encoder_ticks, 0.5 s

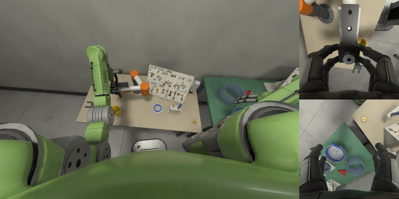R joints 67 -2 84 34 66 -155 -41, 265 -617 1119, 0 0 -100, 76 64 0, 126, tips 18 -74 147, 18 74 147, -18 74 147, -18 -74 147. L joints 2 2 62 54 107 163 104, 542 213 1079, 0 0 -100, -100 1 0, 45, tips 18 30 146, 18 -31 146, -18 -31 146, -18 31 146. Torso joints 845. Base. Camera 98 -7 1671, 45 -4 -89, -9 -100 0
2806,2024,3000,2433,2797,290,1582,126,18,-74,147,18,74,147,-18,74,147,-18,-74,147,2073,2074,2751,2659,3262,3905,3232,45,18,30,146,18,-31,146,-18,-31,146,-18,31,146,845,0,0,2048

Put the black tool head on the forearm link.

2807,2024,3000,2432,2798,289,1581,126,18,-74,147,18,74,147,-18,74,147,-18,-74,147,2072,2064,2742,2656,3333,3826,3304,31,18,5,137,18,6,131,-18,6,131,-18,-6,132,845,0,0,2048
